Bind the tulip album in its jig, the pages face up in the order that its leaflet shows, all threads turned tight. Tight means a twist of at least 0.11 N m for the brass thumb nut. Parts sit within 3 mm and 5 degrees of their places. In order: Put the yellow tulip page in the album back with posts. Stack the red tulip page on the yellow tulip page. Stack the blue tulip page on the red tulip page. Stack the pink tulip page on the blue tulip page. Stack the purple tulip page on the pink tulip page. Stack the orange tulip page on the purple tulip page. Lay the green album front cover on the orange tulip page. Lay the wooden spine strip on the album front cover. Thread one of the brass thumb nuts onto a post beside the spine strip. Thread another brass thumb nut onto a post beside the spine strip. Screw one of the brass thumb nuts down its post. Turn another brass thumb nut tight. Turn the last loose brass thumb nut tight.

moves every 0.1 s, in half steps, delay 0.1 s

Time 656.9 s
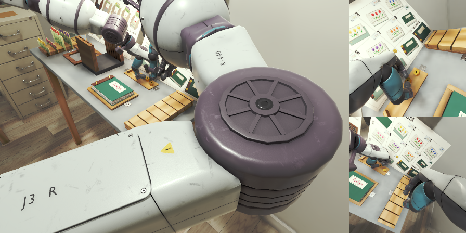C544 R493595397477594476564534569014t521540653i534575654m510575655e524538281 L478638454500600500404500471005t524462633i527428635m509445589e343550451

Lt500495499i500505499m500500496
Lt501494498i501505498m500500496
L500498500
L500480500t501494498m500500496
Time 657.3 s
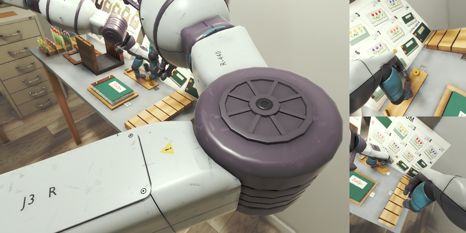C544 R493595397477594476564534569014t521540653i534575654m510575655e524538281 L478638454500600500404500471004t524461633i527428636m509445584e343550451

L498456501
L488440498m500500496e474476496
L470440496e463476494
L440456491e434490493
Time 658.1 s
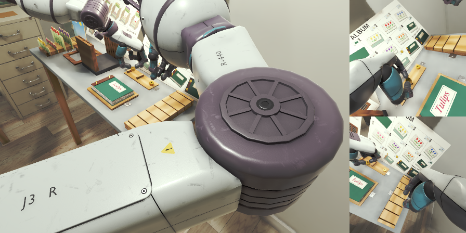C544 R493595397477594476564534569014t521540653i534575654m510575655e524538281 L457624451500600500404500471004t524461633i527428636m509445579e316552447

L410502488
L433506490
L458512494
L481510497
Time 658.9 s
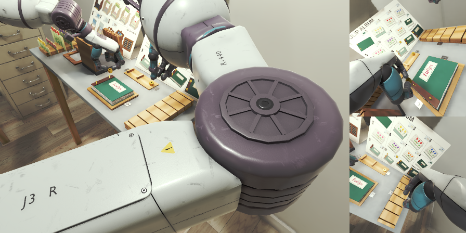C544 R493595397477594476564534569014t521540653i534575654m510575655e524538281 L439626448500600500404500472004t524461633i527428636m509445579e300558443

L492510492
L492514492
L496510495
L499506498
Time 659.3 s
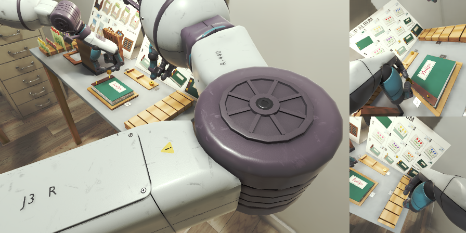C544 R493595397477594476564534569014t521540653i534575654m510575655e524538281 L438628447500600499404500471004t524461633i527428636m509445579e299559442

hold
hold
hold
L499502498
L499506498
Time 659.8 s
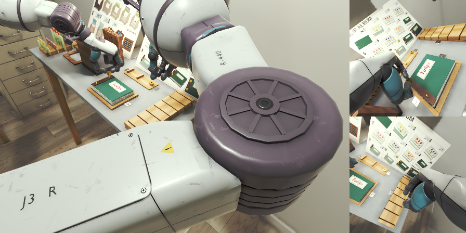C544 R493595397477594476564534569014t521540653i534575654m510575655e524538281 L438628447500600500404500472004t524461633i527428636m509445579e299559442

L500508500
L500510500
L500512500
L500510500
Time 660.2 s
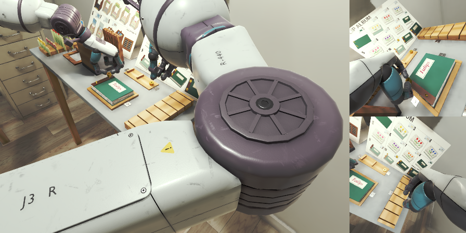C544 R493595397477594476564534569014t521540653i534575654m510575655e524538281 L438630447500600500404500472004t524461633i527428636m509445579e299559442

L500500500
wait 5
Lm500499500
Lt500497499i500502499
Lt500501500i500499500m500501500
Lm500501500
Li500499500
Lt500502500i500498500
Lt500502500i500498500
Lt500505500i499493500m500500505
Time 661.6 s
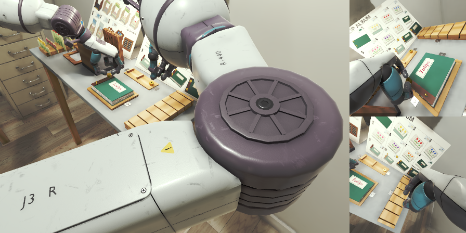C544 R493595397477594476564534569014t521540653i534575654m510575655e524538281 L438630447500600499404500472007t524463633i527426636m509446579e299559442

Lt500507500i498490500m500500507
Li499491500m500499509
Lt500503500m500500508
Lt500499500m500500506
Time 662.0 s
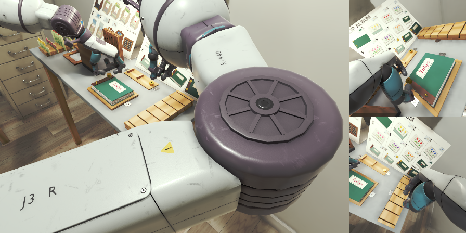C544 R493595397477594476564534569014t521540653i534575654m510575655e524538281 L438630447500600500404500472018t524469633i526416636m509445589e299559442

Lt500499500m500500504
L501486497
L505466496
L524454490
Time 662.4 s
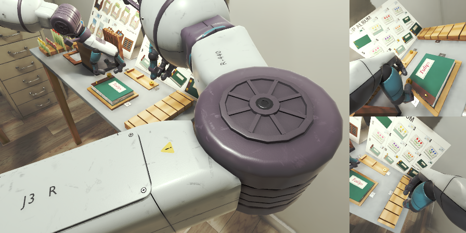C544 R493595397477594476564534569014t521540653i534575654m510575655e524538281 L438627447500600499404500471017t524468633i526415636m509445592e299559442

L553454477
L579472477
L596496491e594468527
L599512503e602474524
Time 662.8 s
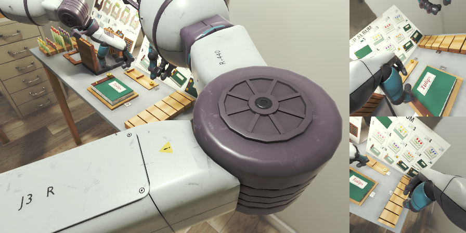C544 R493595397477594476564534569014t521540653i534575654m510575655e524538281 L453621443499600499404499472018t524468633i526415636m509445592e315553447

L601516507501500497500e604480519
L597518508
L595516507
L579520506
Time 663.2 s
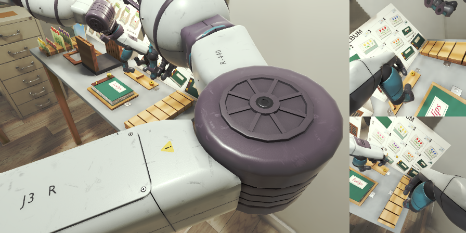C544 R493595397477594476564534569014t521540653i534575654m510575655e524538281 L475624445500600499404499472018t524468633i526415636m509445592e337550450

L554524505
L528528503e529504501
L512528502
L503522501
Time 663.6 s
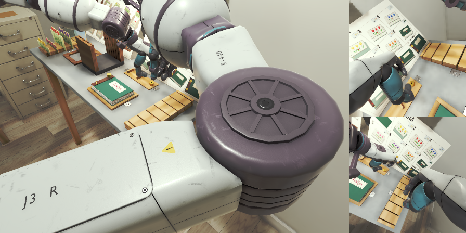C544 R493595397477594476564534569014t521540653i534575654m510575655e524538281 L483630445500600500404500472018t524468633i526415636m509445592e346551451

hold
hold
hold
L499512503
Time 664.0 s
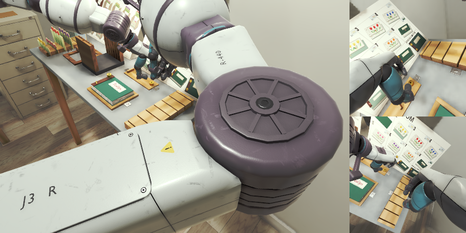C544 R493595397477594476564534569014t521540653i534575654m510575655e524538281 L483631445500600500404500472018t524468633i526415636m509445592e346552451

L500522504
L500526504
L501522502
L500520500
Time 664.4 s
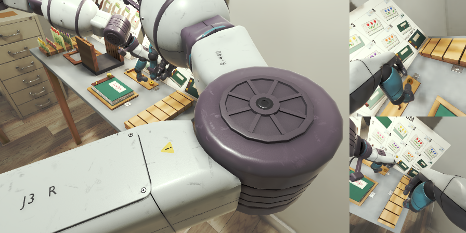C544 R493595397477594476564534569014t521540653i534575654m510575655e524538281 L483636446500600500404500472018t524468633i526415636m509445592e346555451

L500514500
L500508500
hold
hold
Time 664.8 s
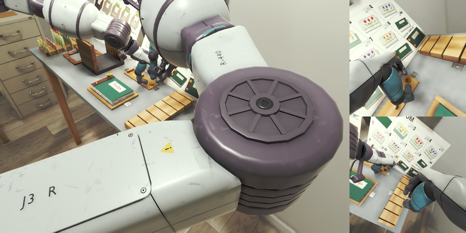C544 R493595397477594476564534569014t521540653i534575654m510575655e524538281 L483638446501600500404501472018t524468633i526415636m509445592e347556451

Lt500498500i500502500
Lt500495500i500505500
Li500505500
Li501505500
Li501505500
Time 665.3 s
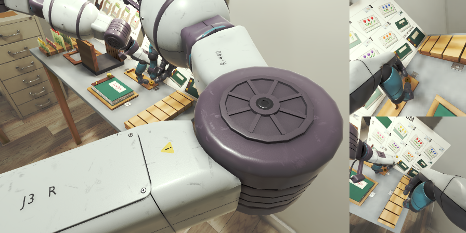C544 R493595397477594476564534569014t521540653i534575654m510575655e524538281 L483638446501600500404501472010t524464633i526421636m509445592e347556451

Lt500499500i501505500
Lt500498500i500505500
Lt500497500i500505500
Lt500496500i500502500
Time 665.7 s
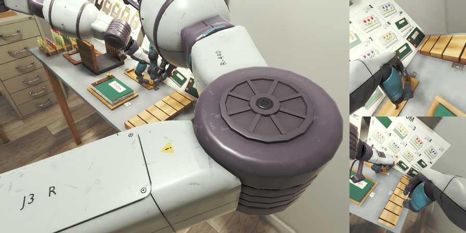C544 R493595397477594476564534569014t521540653i534575654m510575655e524538281 L483638446501600500404501472006t524462634i527426636m509445592e347556451

Lt500500499i500502499
Lt501498498i501503497m500500498
Lm500501496
Lt501496499i501504499
Lm500500496
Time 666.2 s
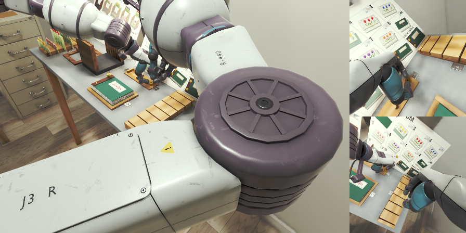C544 R493595397477594476564534569014t521540653i534575654m510575655e524538281 L483638446501600500404501472005t524461632i527428634m509446590e347556451

Lm500500496
Lm500500496
Lm500500497
Rt500503500m499498500 L500500500
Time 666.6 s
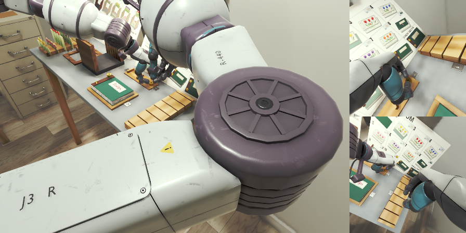C544 R493595397477594476564534569014t521540653i534575654m510575655e524538281 L483638446501600500404501472004t524461633i527428635m509446585e347555451

R493504503504494500500t500506500i500496501m499495500 L500482500e497486499
R486506508511486500500t500506500m500495500 L497462499e495476498
R480508509515478500500t500506500i500495500m500495500 L490444498t500495498i500505498m500499499
R474510511520474500500t500505500i500494500m500495500 L479442496
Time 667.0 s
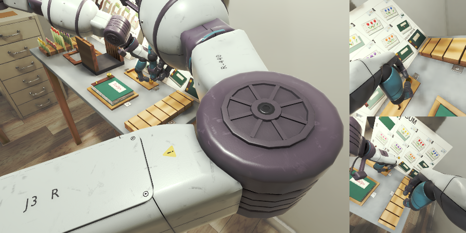C544 R491596398478595479559530575005t521546654i534571655m509570655e525541279 L482633446501600500404501472004t524461633i527428636m509446584e345552451

R471514513522472501500t500505500i500493500m500495500 L451456493t500494498m500499497
R471514514522470501500t500503499i499497499m500498499 L425472488e421494494
R471514514522470501500t501508497i499495498m500496498 L409488487i501506497m500500497e409500491
R471514514522472501500m500496499 L405496486
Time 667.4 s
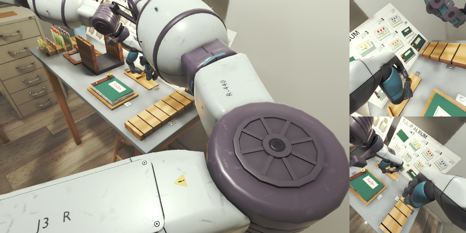C544 R485599402482598489541517590000t521551653i533565655m509566654e528548275 L470624444501600500404501471004t524461633i527428636m509444581e329551450

R471516514523472503500t500506498e509540481 L404502484
R471516514523470503500t500503500i500498500m500498500e508536479 L404500484
R473516514522470501500 L404500484
R473516514522470501500 L404500484
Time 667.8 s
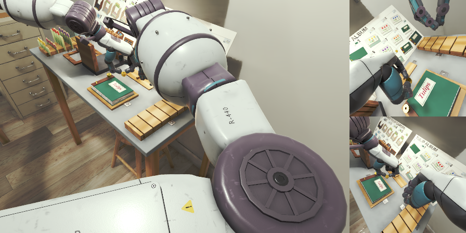C544 R479602405482598502520502598000t521552653i534565655m509564655e529556272 L450624440501600501404501471004t524461633i527428636m509445580e308556445

R473514514522470501500t500502499 L409500485
R473516514522470501500 L416502488
R473516514523472503500 L440506491
R473516514523472503500 L463510494
